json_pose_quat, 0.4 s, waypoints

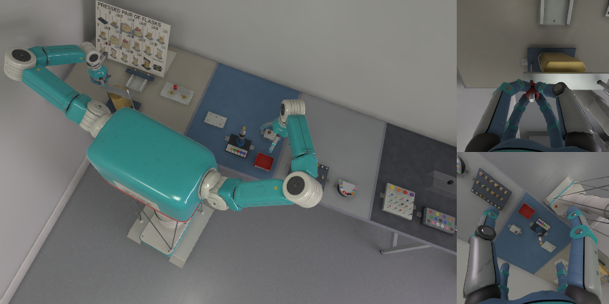R 338 -363 1282, 0 0 -100, 0 100 0, 126, tips 0 -73 123, 72 0 123, 0 72 123, -72 0 123. L 292 516 1045, 0 -1 -100, 80 -59 0, 15, tips 0 14 123, 14 0 123, 0 -15 123, -14 0 123. Base. Camera -293 -350 2419, 38 10 -92, 47 -88 10
{"right": {"position": [0.338, -0.363, 1.282], "rotation": [0.000, 0.000, -1.000, 0.000], "gripper": 0.126, "thumb": [0.000, -0.073, 0.123], "index": [0.072, 0.000, 0.123], "middle": [0.000, 0.072, 0.123], "ring": [-0.072, 0.000, 0.123]}, "left": {"position": [0.292, 0.516, 1.045], "rotation": [0.003, 0.893, 0.451, -0.003], "gripper": 0.015, "thumb": [0.000, 0.014, 0.123], "index": [0.014, 0.000, 0.123], "middle": [0.000, -0.015, 0.123], "ring": [-0.014, 0.000, 0.123]}, "base": [0.000, 0.000, 0.000]}

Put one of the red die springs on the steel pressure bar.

{"right": {"position": [0.338, -0.363, 1.281]}, "left": {"position": [0.292, 0.514, 1.033], "rotation": [0.003, 0.893, 0.450, -0.003], "gripper": 0.000, "thumb": [0.000, 0.005, 0.119], "index": [0.000, 0.000, 0.116], "middle": [0.000, -0.002, 0.116], "ring": [-0.001, 0.000, 0.117]}}
